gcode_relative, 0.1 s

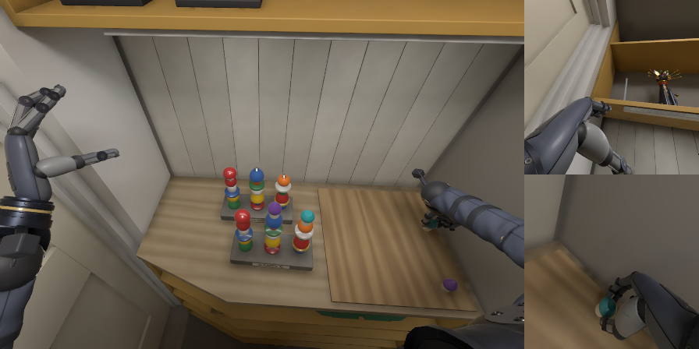R 395 -686 83, 0 0 -100, -13 -99 0, 31, tips 15 22 124, 24 69 125, 6 67 125, -10 40 60, -21 40 54. L 517 182 554, 72 -69 -3, -41 -39 -82, 96, tips 15 12 123, 21 -106 124, 4 -106 125, -13 -107 122, -28 -104 102. Camera 127 -20 787, 66 -17 -73, -25 -97 0

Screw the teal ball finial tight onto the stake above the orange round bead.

T1 G91 G1 X8.9 Y8.4 Z10.1 A0.4 B-0.1 C4.2 S16.5
